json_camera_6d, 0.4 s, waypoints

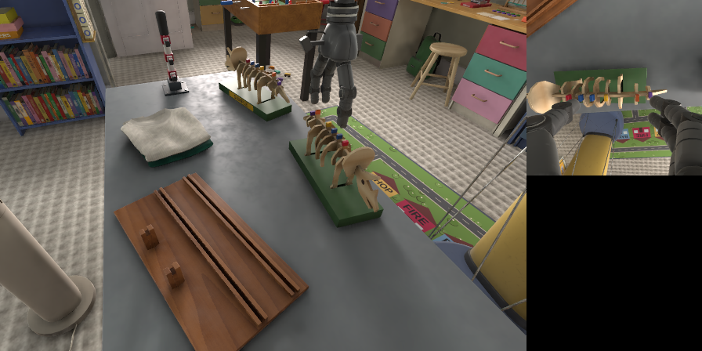R 160 -165 677, 2 82 58, -19 -56 80, 116, tips 0 -69 178, 15 69 178, -15 70 178. Camera 500, 2 -74 -67
{"arm": {"position": [0.160, -0.165, 0.677], "rotation": [-0.982, 0.124, -0.143, -0.189, -0.564, 0.804], "gripper": 0.116, "thumb": [0.000, -0.069, 0.178], "index": [0.015, 0.069, 0.178], "middle": [-0.015, 0.070, 0.178]}}

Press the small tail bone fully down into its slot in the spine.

{"arm": {"position": [0.143, -0.185, 0.625], "rotation": [-0.967, 0.242, -0.083, -0.215, -0.592, 0.777], "gripper": 0.119, "thumb": [0.000, -0.071, 0.177], "index": [0.015, 0.070, 0.179], "middle": [-0.015, 0.070, 0.178]}}
